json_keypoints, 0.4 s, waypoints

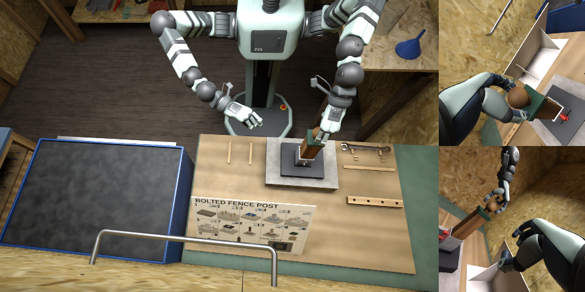R 562 -40 357, 31 53 -79, 39 69 61, 20, tips 14 17 90, 14 62 92, 5 36 62, -8 34 56. L 576 176 364, -1 -1 -100, -98 21 0, 53, tips 12 -6 105, 20 -72 105, 5 -72 105, -8 -34 54. Base. Camera 960 -54 1136, -38 -12 -92, -10 99 -9
{"right": {"points": [524.7, -103.6, 452.0, 553.8, -53.5, 345.1, 569.4, -26.2, 369.5], "thumb": [13.7, 16.7, 90.5], "index": [14.0, 62.0, 91.5], "middle": [5.2, 36.2, 61.9], "ring": [-8.2, 34.0, 55.5]}, "left": {"points": [577.2, 177.5, 484.2, 540.7, 184.0, 364.4, 612.2, 168.9, 364.1], "thumb": [12.3, -6.2, 104.6], "index": [20.3, -71.6, 105.4], "middle": [4.7, -72.3, 105.4], "ring": [-8.0, -33.5, 53.8]}, "base": [0.0, 0.0, 0.000]}

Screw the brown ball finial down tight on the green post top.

{"right": {"points": [525.1, -104.6, 451.9, 554.2, -54.4, 345.0, 569.8, -27.2, 369.4], "thumb": [13.6, 16.4, 90.4], "middle": [5.2, 36.5, 61.5], "ring": [-8.2, 34.2, 55.0]}, "left": {"points": [578.8, 176.3, 484.4, 552.2, 157.0, 364.8, 603.1, 193.8, 364.0], "thumb": [12.3, -11.8, 104.5], "index": [20.3, -66.3, 105.4], "middle": [5.2, -66.9, 105.4], "ring": [-8.0, -33.3, 55.2]}, "base": [-0.1, 0.0, 0.000]}
